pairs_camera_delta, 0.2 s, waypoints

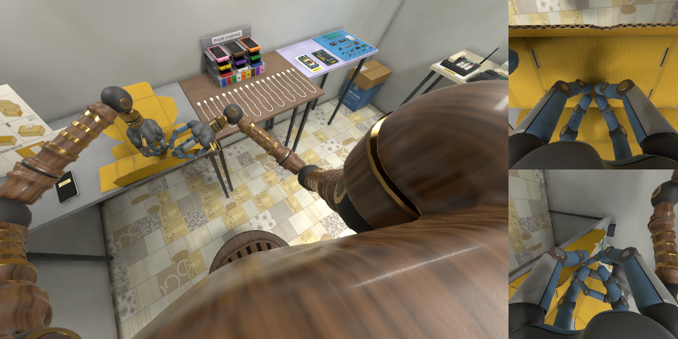R -326 -79 716, -85 52 7, -50 -75 -43, 29, tips 0 -24 179, 24 0 179, 0 24 179, -24 0 179. L -447 -91 800, 0 48 88, -31 83 -46, 15, tips 0 18 179, 17 0 179, 0 -17 179, -18 0 179. Base. Head -26 61. Camera 1496, 0 -49 -87

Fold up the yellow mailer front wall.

R: position x=+20 y=-10 z=-18 rotation rx=-1.1 ry=+0.3 rz=+0.4 grip=-4 thumb thumb_x=+0 thumb_y=+1 thumb_z=+0 index index_x=-5 index_y=+0 index_z=+0 middle middle_x=+0 middle_y=-6 middle_z=+0 ring ring_x=+5 ring_y=+0 ring_z=+0 | L: position x=+0 y=+5 z=+5 rotation rx=-0.1 ry=+0.0 rz=-0.1 grip=+19 thumb thumb_x=+0 thumb_y=+14 thumb_z=+4 index index_x=+14 index_y=-2 index_z=+3 middle middle_x=-3 middle_y=-11 middle_z=+2 ring ring_x=-10 ring_y=-3 ring_z=+2 | base forward=+0 left=+0 turn_left=+0.0
